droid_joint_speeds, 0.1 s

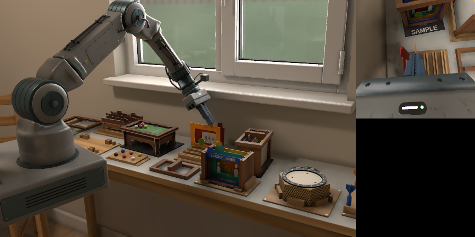R joints -8 53 5 81 129 -56 120, 687 -8 134, 16 -57 -80, -96 -27 0, 1. Torso joints 535. Base. Camera -315 -993 578, 62 73 -29, 75 -66 -3

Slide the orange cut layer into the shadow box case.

[0.10, -0.38, 0.10, 0.01, 0.13, -0.26, -0.33, 1.00, 0.000, 0.000, 0.000, 0.00]
